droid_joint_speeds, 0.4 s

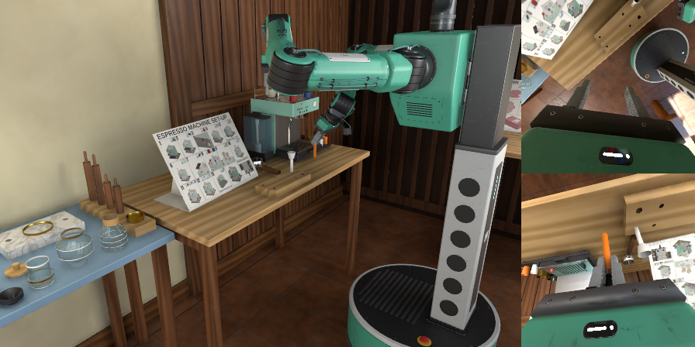R joints 89 5 -115 114 -134 83 120, 486 64 153, 57 1 -82, 0 100 1, 12. L joints 100 72 -79 121 103 -105 1, 454 361 405, 1 0 -100, -76 -65 -1, 64. Torso joints 662. Base. Camera -387 1460 628, 60 -72 -35, -77 -64 -2

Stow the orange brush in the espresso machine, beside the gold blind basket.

[0.20, 0.60, -0.15, 0.48, -0.13, -0.14, -0.08, 1.00, -0.01, 0.00, 0.00, 0.00, -0.01, 0.01, 0.00, 0.41, 0.003, 0.000, 0.000, 0.000]
